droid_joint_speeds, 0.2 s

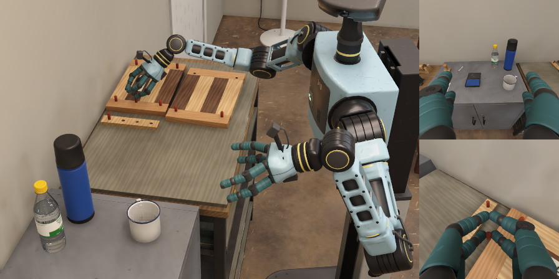R joints 28 41 -2 72 65 -60 54, 646 -428 116, 72 27 -64, 35 -94 0, 0, tips 19 -6 130, 19 7 131, -19 10 132, -19 -12 131. L joints -11 49 68 141 -92 85 -87, 386 374 407, 90 -24 -38, -27 -96 -4, 112, tips 19 66 131, 19 -66 131, -19 -66 131, -19 66 131. Torso joints 751. Base. Camera 507 1335 1222, -6 -80 -60, -100 8 -1

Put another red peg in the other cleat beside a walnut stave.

[-0.70, 0.31, 0.55, 0.31, 0.27, 0.04, 0.02, 1.00, 0.000, 0.000, 0.000, 0.000, 0.000, 0.000, 0.000, 0.000, 0.000, 0.000, 0.000, 0.000, 0.00, 0.00, -0.01, 0.00, -0.01, -0.01, 0.00, 0.00, 0.000, 0.000, 0.000, 0.000, 0.000, 0.000, 0.000, 0.000, 0.000, 0.000, 0.000, 0.000, 0.000, 0.000, 0.000, 0.00]
